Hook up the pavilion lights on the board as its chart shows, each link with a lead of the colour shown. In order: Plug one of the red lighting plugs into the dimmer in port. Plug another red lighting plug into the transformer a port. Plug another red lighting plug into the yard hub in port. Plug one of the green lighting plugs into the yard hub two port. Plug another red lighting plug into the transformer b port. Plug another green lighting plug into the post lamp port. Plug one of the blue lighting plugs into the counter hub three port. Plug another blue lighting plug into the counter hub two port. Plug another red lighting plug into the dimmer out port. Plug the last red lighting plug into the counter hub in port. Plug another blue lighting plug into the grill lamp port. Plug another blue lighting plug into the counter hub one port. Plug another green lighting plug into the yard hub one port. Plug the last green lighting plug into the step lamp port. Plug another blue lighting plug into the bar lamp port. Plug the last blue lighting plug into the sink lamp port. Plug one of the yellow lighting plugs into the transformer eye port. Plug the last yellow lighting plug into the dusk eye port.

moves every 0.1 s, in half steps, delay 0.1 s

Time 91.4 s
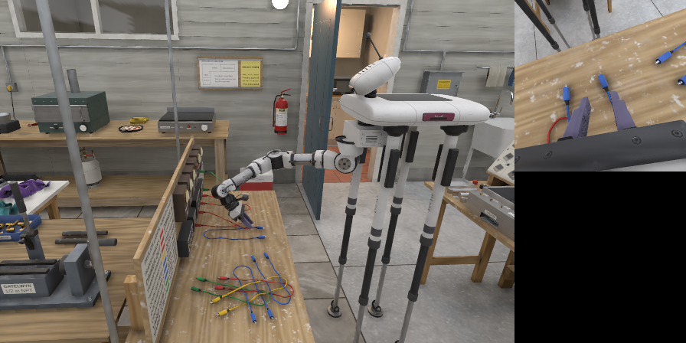C521 R496704585564576504506500400033e524636639

R503512489500480500500
R501506496
hold
hold
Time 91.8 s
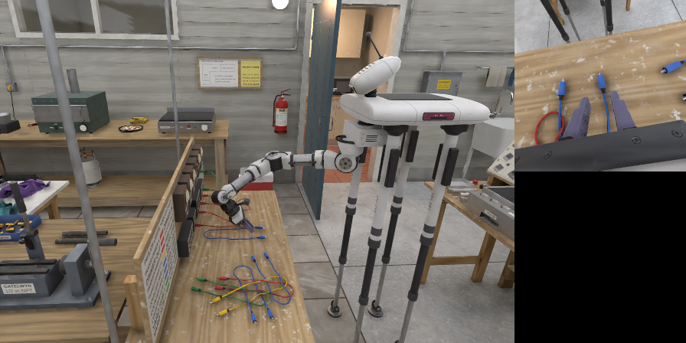C521 R497705584564576509515500401033e523636636

R518510501
R537524503
R552536504500498500500
R554540503
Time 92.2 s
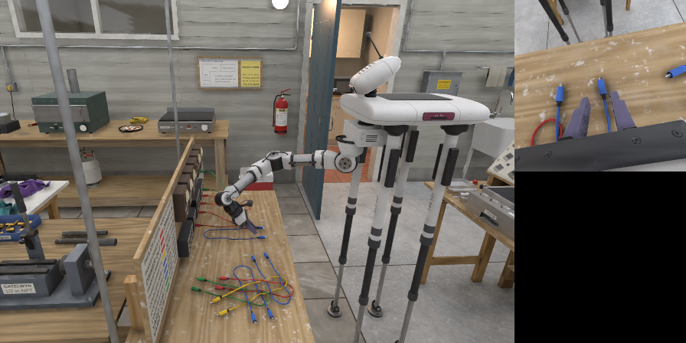C521 R503709584564576510515500401033e525638640

R542542503
R525538503
R510528501
R503518500
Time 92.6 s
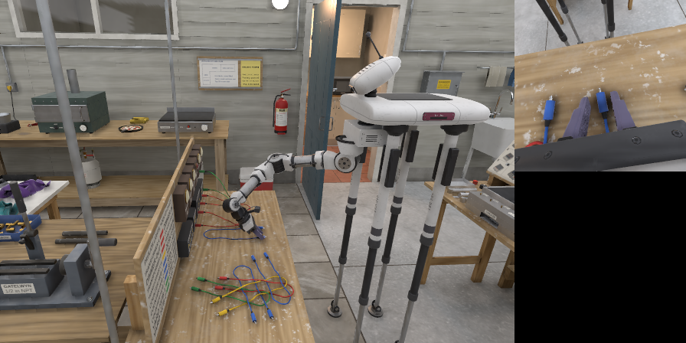C521 R509717585564576510515500401033e527642643

hold
hold
R500508500499500501468
hold
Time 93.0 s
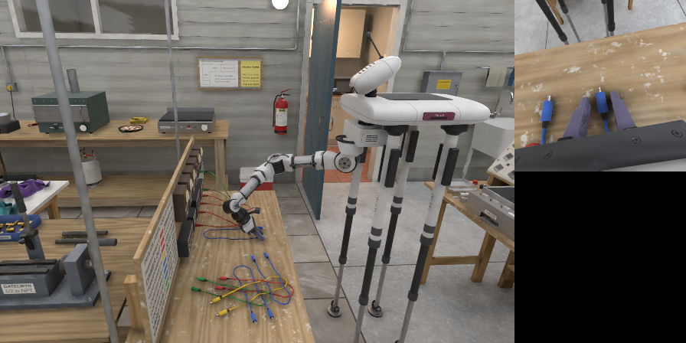C521 R509717585564576510515500401033e527642643

hold
hold
hold
hold
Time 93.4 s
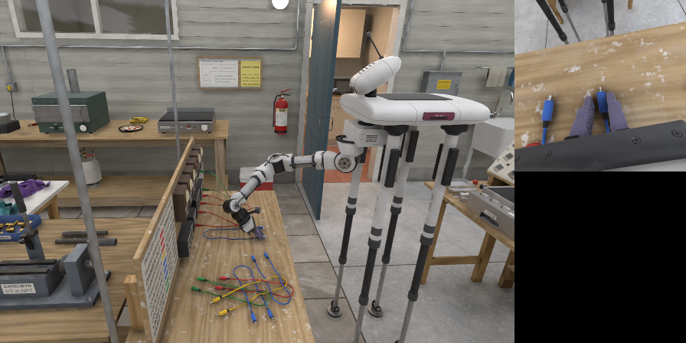C521 R509717585563577510515500401013e527642643

hold
hold
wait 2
R500478497500502500500
R497446494499508501500
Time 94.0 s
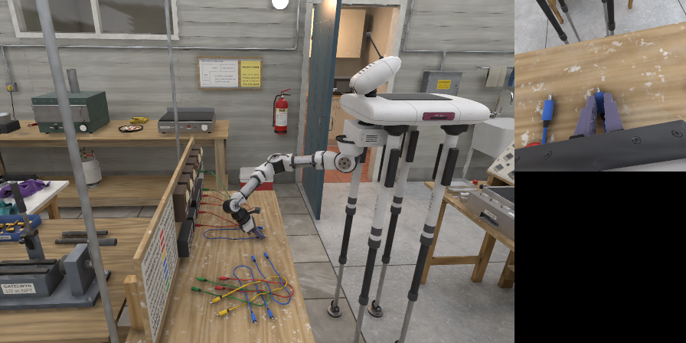C521 R509716585564576510515500401013e527642643

R482416490499528507500
R467410487500546511500
R458424483500558511500
R455448483501560510500e513468533
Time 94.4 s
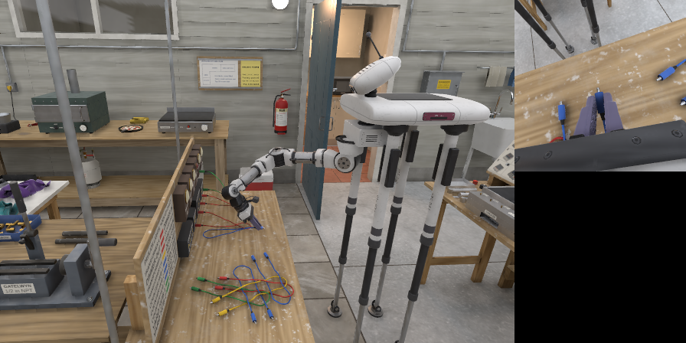C521 R503699582558581493487500401013e529633651

R455468483503562511500
R453480485504562513500
R453490485504562510500
R452496486506562508500
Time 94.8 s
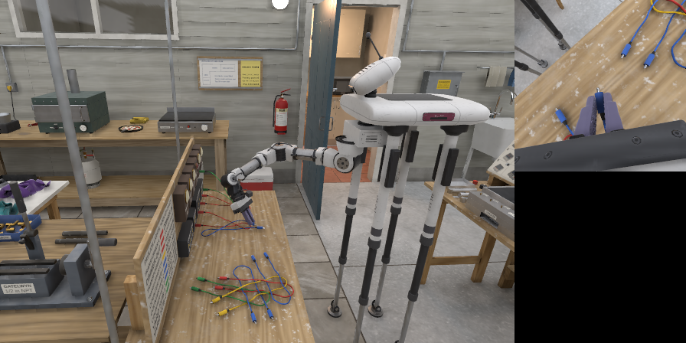C521 R494695579543586473446501416013e532629656

R452498486504562507500
R450498487506562506500
R452498489504562504500
R453496487504562504500
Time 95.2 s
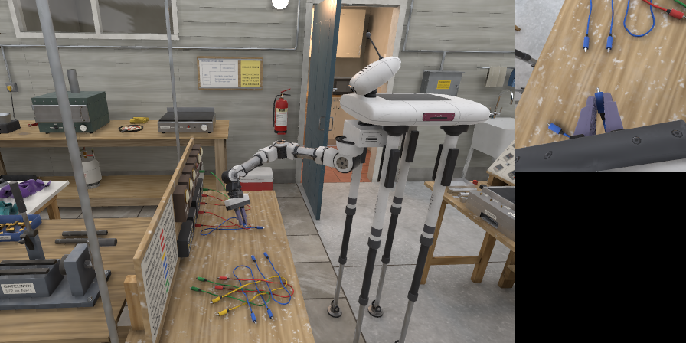C521 R484694576525589461415501448013e533627659

R452496489503564503500
R450496490503564500500
R452498489500562500500
R452498489499562499500
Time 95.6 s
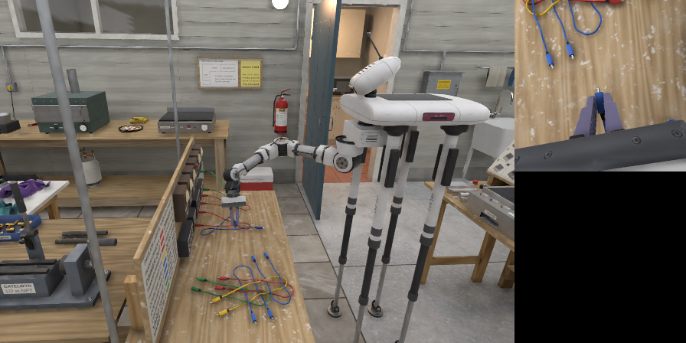C521 R474694573505590457400500490013e534623660

R453498490497562500500
R452498492496562501500
R452498492494562503500e494458486
R452498492493562501500e493456482
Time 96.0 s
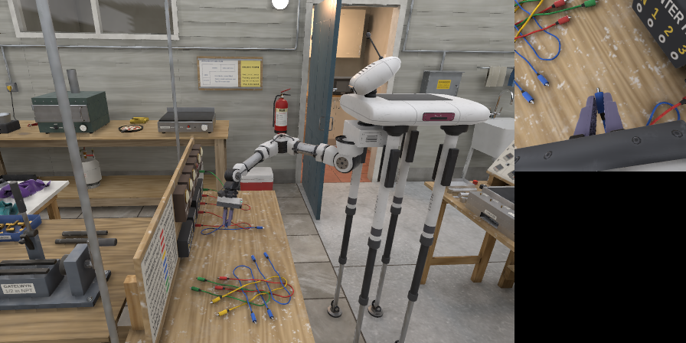C521 R464694572484589457406500534013e533617659

R453498493492562503500e490458476
R453498493492562503500e489460472
R455500494492562506500e484454459
R452502494493562507500e483456452
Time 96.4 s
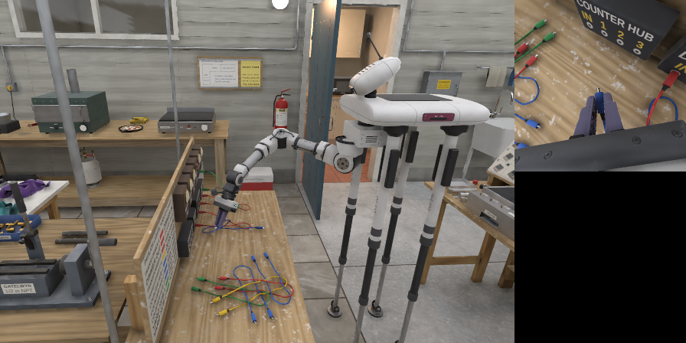C521 R454694570464586464430500571013e531608653

R452506494493562510500e480472449
R450512496493562510500e477498452
R449526497494562511500
R449542500494560511500
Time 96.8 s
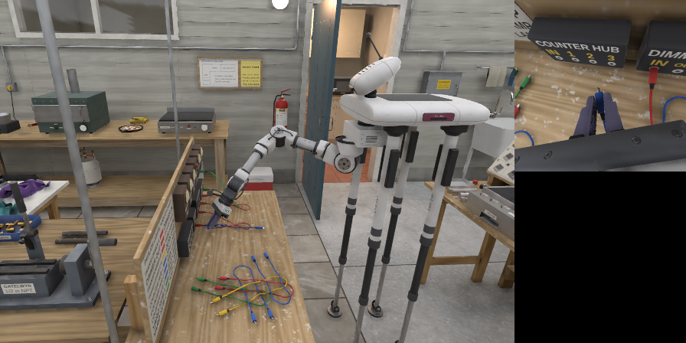C521 R443696570445581481467500594013e526607643

R456546499497552511500
R467540501497540508500
R482524501500522506500
hold
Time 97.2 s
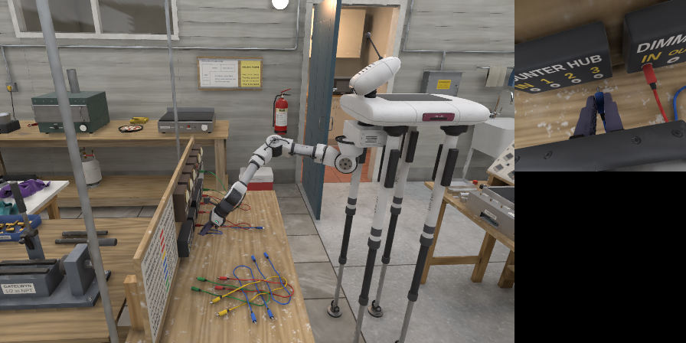C521 R436704569436577496494500600013e522617635

hold
hold
R492502500
R480500500
R475500500
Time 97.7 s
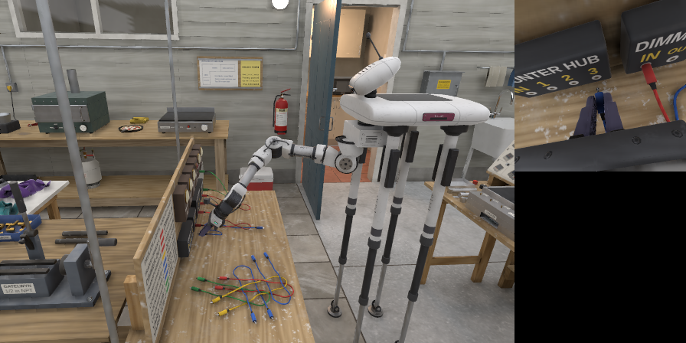C521 R435704569436576497495500600013e522618634

R476500499
R479500499
R480500500
R476500499
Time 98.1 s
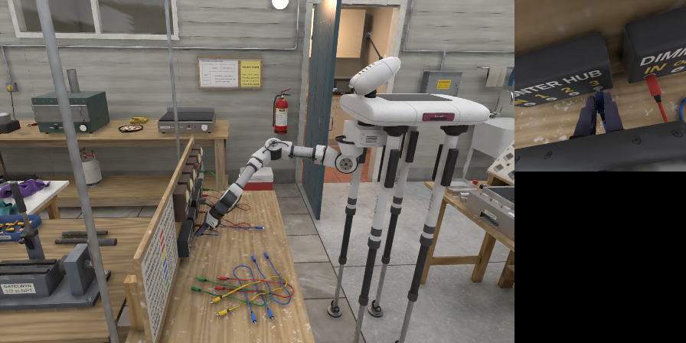C521 R431704569436577497494500600013e521619631

R472502500
R475502500
hold
hold
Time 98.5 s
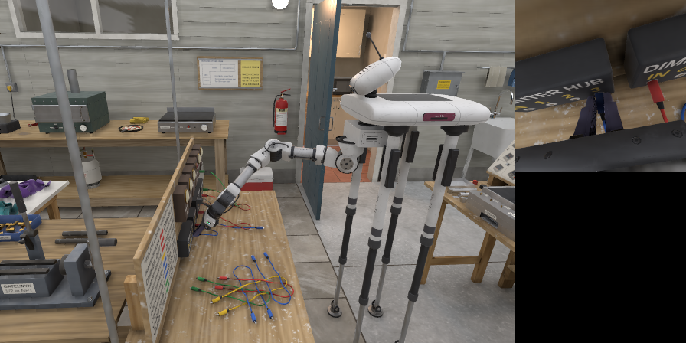C521 R429704569437578497494500600013e521620630

hold
R492500500
R499498501e500490500
R500498500e501490501
hold
